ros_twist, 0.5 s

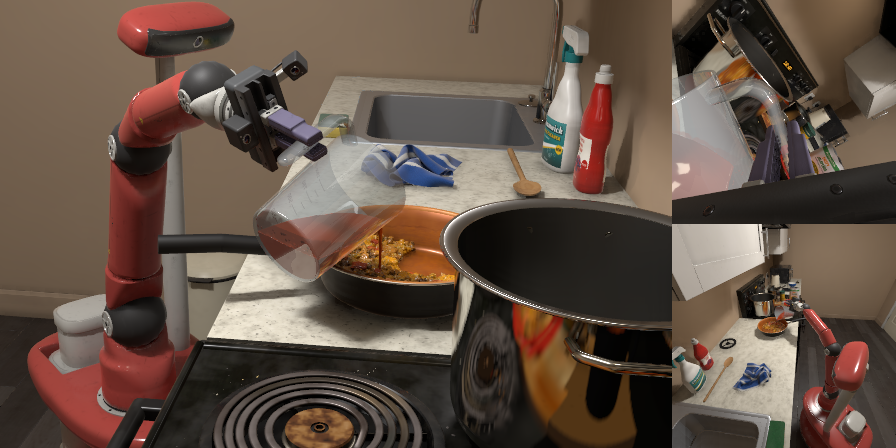R 683 -63 1130, 100 -3 -7, 5 -39 92, 9. Camera 1326 -572 1360, -71 60 -37, 64 77 3

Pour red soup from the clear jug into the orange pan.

twist: {linear: {x: -0.002, y: 0.009, z: 0.004}, angular: {x: -0.07, y: -0.02, z: 0.00}}
gripper: {position: 0.000}
